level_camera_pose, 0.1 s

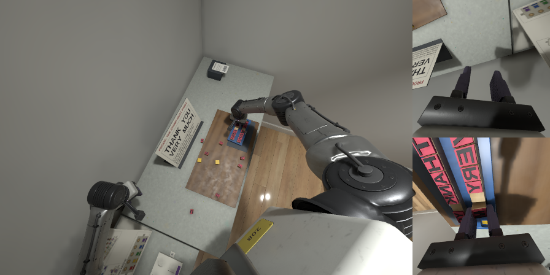R 212 913 456, 15 99 -5, -90 16 42, 23. L -299 668 7, 0 100 0, -77 0 -64, 40. Base. Head -40 69. Camera 965, 0 93 36, 100 0 0
R553728364515599495410516542023 L425667252500600500423500436040 B500500500 E500500

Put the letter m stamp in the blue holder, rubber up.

R552729364515599495410516542000
